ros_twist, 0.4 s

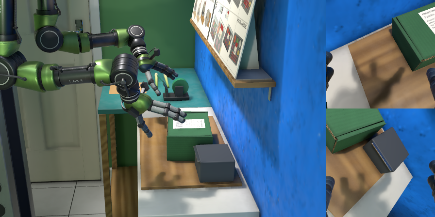R 468 -202 190, 71 11 -69, 65 -47 59, 126, tips 0 -75 145, 12 74 147, -12 74 147. L 500 198 189, 68 -24 -69, -48 -86 -18, 126, tips 0 75 145, 12 -74 147, -12 -74 146. Base. Camera 395 -1361 724, 6 92 -38, 100 -6 0

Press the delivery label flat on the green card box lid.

finished: true
